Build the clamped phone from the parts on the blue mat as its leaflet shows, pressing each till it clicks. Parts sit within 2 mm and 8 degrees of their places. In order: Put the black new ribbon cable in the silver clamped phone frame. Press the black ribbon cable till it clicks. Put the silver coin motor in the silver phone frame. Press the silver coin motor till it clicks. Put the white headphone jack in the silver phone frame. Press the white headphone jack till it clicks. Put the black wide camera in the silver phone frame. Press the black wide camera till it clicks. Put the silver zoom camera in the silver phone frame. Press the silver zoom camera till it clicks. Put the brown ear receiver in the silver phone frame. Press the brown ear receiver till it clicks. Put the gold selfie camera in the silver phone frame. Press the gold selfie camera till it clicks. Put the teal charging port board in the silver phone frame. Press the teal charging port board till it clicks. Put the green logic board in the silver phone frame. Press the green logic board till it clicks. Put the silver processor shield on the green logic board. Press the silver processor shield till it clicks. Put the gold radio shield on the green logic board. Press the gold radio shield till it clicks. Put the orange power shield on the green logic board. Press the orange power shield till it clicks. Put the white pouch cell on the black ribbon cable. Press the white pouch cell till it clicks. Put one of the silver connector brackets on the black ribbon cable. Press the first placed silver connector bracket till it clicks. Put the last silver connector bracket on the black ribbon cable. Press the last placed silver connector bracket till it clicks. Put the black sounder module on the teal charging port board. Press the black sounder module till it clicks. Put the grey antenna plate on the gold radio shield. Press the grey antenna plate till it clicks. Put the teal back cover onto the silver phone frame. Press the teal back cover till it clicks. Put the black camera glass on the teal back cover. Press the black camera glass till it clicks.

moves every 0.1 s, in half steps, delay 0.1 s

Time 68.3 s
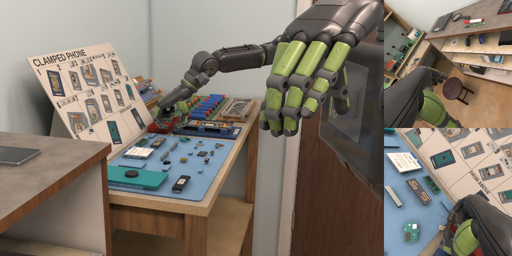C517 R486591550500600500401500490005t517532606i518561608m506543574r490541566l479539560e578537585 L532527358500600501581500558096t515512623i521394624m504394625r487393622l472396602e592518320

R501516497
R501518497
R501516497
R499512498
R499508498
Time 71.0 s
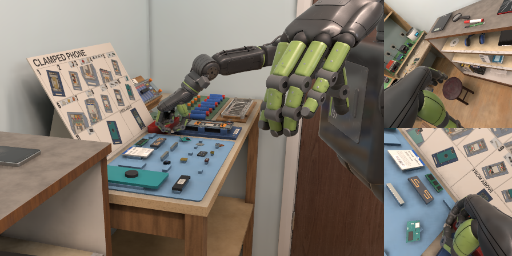C517 R487592549500600500401500489000t518535606i519555608m506544566r490541558l478541552e578537585 L532527358500600501581500558096t515512623i521394624m504394625r487393622l472396602e592518320

R547438513500468500500
R573462519500450500500e571498504
R584484523500438500500e577506502 Le502502499
R584494523500434500500e564508497
R579498523499434498500e550506494
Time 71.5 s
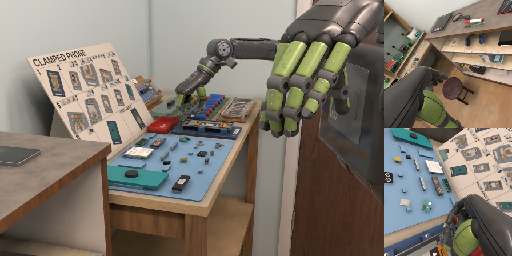C517 R503581554499600501413500450000t518535606i519555608m506544565r490541558l478541552e593536586 L533527358500600501581500558096t515512623i521394624m504394625r487393622l472396602e592518320

R579502523499434498500e539508494
R578502521499434498500
R581504522499438498500
R574512521499448498500
R559524516499462498500
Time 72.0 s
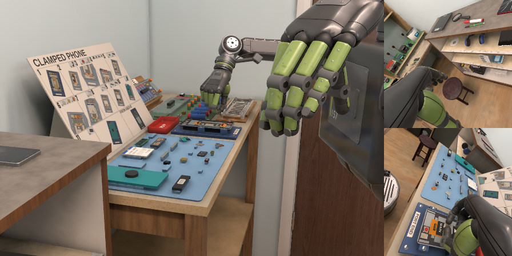C517 R525582560499600500455499410000t518535606i519555608m506544565r490541558l478541552e605538585 L533527358500600501581500558096t515512623i521394624m504394625r487393622l472396602e592518320

R540530511499476498500
R518530506
R503522501501498497500
hold
hold
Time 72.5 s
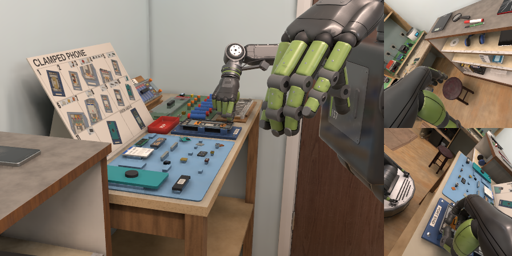C517 R532588562500600500470500405000t518535606i519555608m506544565r490541558l478541552e609538584 L533527358500600501581500558096t515512623i521394624m504394625r487393622l472396602e592518320

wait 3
R497500499
hold
R497498499
R497498499
hold
hold
R499502498500502500500
R498506496500506500500
